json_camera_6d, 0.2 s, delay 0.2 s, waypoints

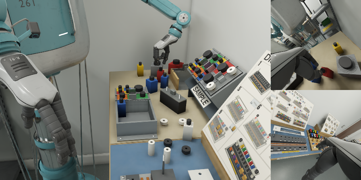R -145 75 379, 1 89 46, 77 29 -57, 96, tips 15 -12 123, 21 106 124, 4 106 125. L 126 -136 1141, 1 89 46, 89 -22 40, 8, tips 15 -31 124, 15 -63 125, 6 -43 74. Base. Camera 512, -1 -89 -46
{"right": {"position": [-0.145, 0.075, 0.379], "rotation": [0.641, -0.360, 0.678, 0.767, 0.289, -0.572], "gripper": 0.096, "thumb": [0.015, -0.012, 0.123], "index": [0.021, 0.106, 0.124], "middle": [0.004, 0.106, 0.125]}, "left": {"position": [0.126, -0.136, 1.141], "rotation": [-0.455, -0.407, 0.792, 0.891, -0.219, 0.399], "gripper": 0.008, "thumb": [0.015, -0.031, 0.124], "index": [0.015, -0.063, 0.125], "middle": [0.006, -0.043, 0.074]}, "base": [0.000, 0.000, 0.000]}

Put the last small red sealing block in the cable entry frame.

{"right": {"position": [-0.145, 0.075, 0.379], "rotation": [0.641, -0.360, 0.678, 0.767, 0.289, -0.572], "gripper": 0.096, "thumb": [0.015, -0.012, 0.123], "index": [0.021, 0.106, 0.124], "middle": [0.004, 0.106, 0.125]}, "left": {"position": [0.126, -0.116, 1.151], "rotation": [-0.455, -0.408, 0.792, 0.891, -0.219, 0.398], "gripper": 0.012, "thumb": [0.015, -0.028, 0.124], "index": [0.015, -0.066, 0.125], "middle": [0.006, -0.043, 0.074]}, "base": [0.000, 0.000, 0.000]}
